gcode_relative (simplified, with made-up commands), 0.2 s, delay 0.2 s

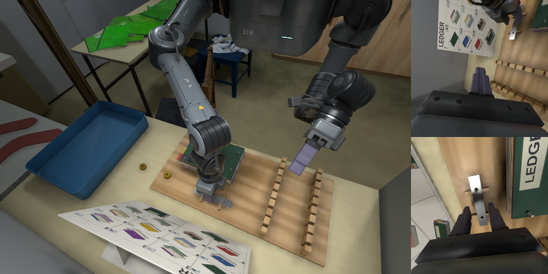R 564 -9 59, 0 0 -100, -100 -1 0, 40. L 506 195 261, 72 -25 -65, -67 0 -74, 0. Base. Camera 817 141 704, -55 -33 -77, -43 90 -7

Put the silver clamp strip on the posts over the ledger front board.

T1 G91 G1 X-0.1 Y0.2 Z-8.7 A0.0 B0.1 C0.2 S39.8
T2 G91 G1 X0.0 Y0.0 Z0.0 A0.0 B0.0 C0.0 S0.1
